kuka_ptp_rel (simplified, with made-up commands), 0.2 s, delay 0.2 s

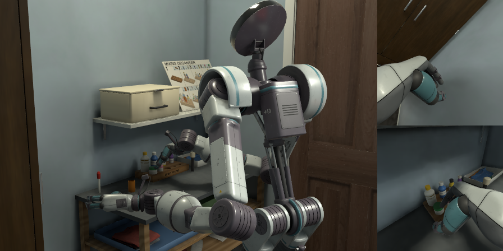R joints 47 10 -55 108 -10 -80 103, 669 180 103, 33 55 -77, 86 -50 1, 32, tips 21 22 153, 22 94 155, 9 54 93. L joints -27 15 22 126 -62 -52 172, 333 614 98, 91 38 -18, 37 -93 -9, 22, tips 21 -37 154, 30 -80 155, 6 -79 155. Torso joints 511. Base. Camera -1296 1068 718, 86 -47 -19, -48 -88 0

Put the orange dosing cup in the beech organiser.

R: PTP_REL {A1 -1.03, A2 -3.48, A3 -2.59, A4 -1.13, A5 -4.08, A6 -2.64, A7 2.23}
L: PTP_REL {A1 -0.04, A2 -0.01, A3 0.03, A4 -0.03, A5 -0.01, A6 0.04, A7 0.07}
L: GRIP(22.2)
